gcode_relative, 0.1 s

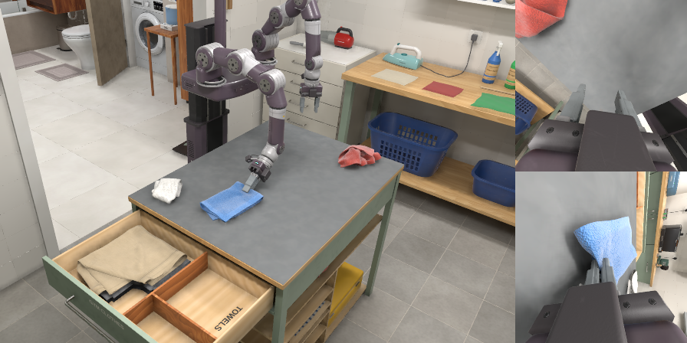R 415 -366 868, 0 -81 -58, 1 -58 81, 8. L 366 144 1043, 0 0 -100, -72 -70 0, 56. Base. Camera 1362 -1584 1911, -51 69 -52, 79 61 4

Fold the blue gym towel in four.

T1 G91 G1 X-0.7 Y2.3 Z-1.0 A0.0 B0.0 C0.0 S4.4
